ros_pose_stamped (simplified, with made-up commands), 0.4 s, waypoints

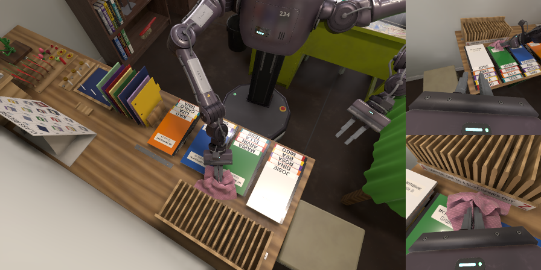R 713 1 43, 62 27 -73, 40 -92 0, 4. L 473 357 236, 70 -35 -62, -44 -90 1, 24. Base. Camera 929 99 950, -37 -23 -90, -40 92 -8
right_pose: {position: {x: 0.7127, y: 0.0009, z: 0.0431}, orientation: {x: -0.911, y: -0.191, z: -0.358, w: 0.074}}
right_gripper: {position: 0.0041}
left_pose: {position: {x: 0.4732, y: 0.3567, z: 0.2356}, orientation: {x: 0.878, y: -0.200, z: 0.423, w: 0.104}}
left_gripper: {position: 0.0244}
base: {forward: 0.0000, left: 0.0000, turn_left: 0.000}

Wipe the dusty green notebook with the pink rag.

right_pose: {position: {x: 0.7168, y: 0.0453, z: 0.0426}, orientation: {x: -0.911, y: -0.192, z: -0.359, w: 0.074}}
right_gripper: {position: 0.0000}
left_pose: {position: {x: 0.4729, y: 0.3572, z: 0.2356}, orientation: {x: 0.877, y: -0.200, z: 0.424, w: 0.103}}
base: {forward: 0.0000, left: 0.0001, turn_left: 0.000}
